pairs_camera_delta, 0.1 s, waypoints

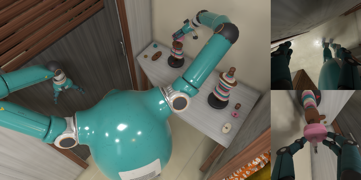R 276 -354 1238, -36 14 92, -75 54 -38, 47, tips 0 -33 146, 12 37 147, -12 26 146. L -354 31 1037, 1 53 85, 93 -30 18, 126, tips 0 75 145, 12 -74 147, -12 -74 147. Base. Camera 1113, -10 -56 -82

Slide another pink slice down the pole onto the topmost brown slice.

R: position x=+5 y=+27 z=+40 rotation rx=-0.3 ry=-1.2 rz=+0.0 grip=-15 thumb thumb_x=+0 thumb_y=+7 thumb_z=-1 index index_x=+0 index_y=-13 index_z=-2 middle middle_x=+0 middle_y=-1 middle_z=+0 | L: position x=-1 y=-1 z=+0 rotation rx=+0.2 ry=+0.4 rz=+0.0 | base forward=+0 left=+1 turn_left=+0.0
